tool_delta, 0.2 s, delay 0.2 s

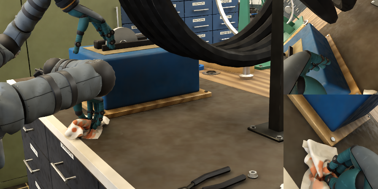R -185 404 1157, 2 100 1, 64 -2 77, 0, tips 17 49 121, 24 58 126, 5 53 124, -12 49 122, -28 51 110. L -153 182 1222, 0 100 0, -88 0 -47, 96, tips 15 12 123, 21 -106 124, 4 -106 125, -13 -107 122, -28 -104 102. Camera 420, -1 27 96, 100 5 0

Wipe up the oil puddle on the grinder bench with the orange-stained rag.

R436502493500500500500t504528482i495476489m500490495l500500500 L500500500500500500500
